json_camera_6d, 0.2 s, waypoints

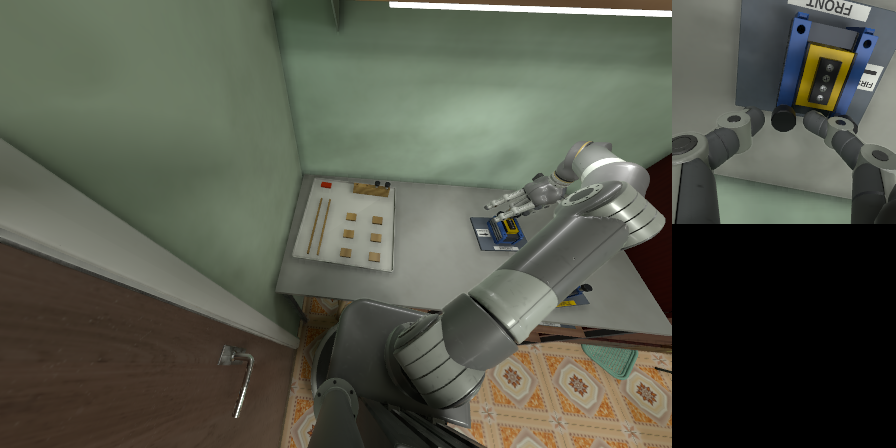R 725 -45 883, 0 53 85, -99 10 -6, 36, tips 0 -31 176, 30 126 155, 0 29 178, -30 126 155. Base. Camera 834, 0 -53 -85
{"arm": {"position": [0.725, -0.045, 0.883], "rotation": [0.115, 0.843, -0.526, -0.993, 0.097, -0.062], "gripper": 0.036, "thumb": [0.000, -0.031, 0.176], "index": [0.030, 0.126, 0.155], "middle": [0.000, 0.029, 0.178], "ring": [-0.030, 0.126, 0.155]}, "base": [0.000, 0.000, 0.000]}

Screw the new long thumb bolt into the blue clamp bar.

{"arm": {"position": [0.725, -0.045, 0.883], "rotation": [0.151, 0.838, -0.524, -0.989, 0.128, -0.081], "gripper": 0.036, "thumb": [0.000, -0.032, 0.176], "index": [0.030, 0.126, 0.155], "middle": [0.000, 0.029, 0.178], "ring": [-0.030, 0.125, 0.156]}, "base": [0.000, 0.000, 0.000]}
